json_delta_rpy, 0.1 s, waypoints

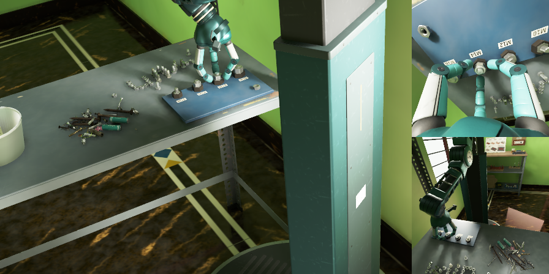R 336 -233 737, 0 1 -100, 98 20 1, 33, tips 0 -25 152, 21 12 152, -21 12 152. Base. Camera -648 1034 1566, 54 -65 -54, -81 -57 -12

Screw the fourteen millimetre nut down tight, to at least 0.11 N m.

{"arm": {"position": {"x": -1.0, "y": -0.2, "z": 0.3}, "rotation": {"roll": 0.0, "pitch": 0.0, "yaw": 29.0}, "thumb": {"thumb_x": 0.0, "thumb_y": -0.1, "thumb_z": 0.0}, "index": {"index_x": -0.2, "index_y": -0.4, "index_z": 0.0}, "middle": {"middle_x": 0.6, "middle_y": -0.2, "middle_z": 0.0}}, "base": {"forward": 0.1, "left": 0.0, "turn_left": 0.0}}
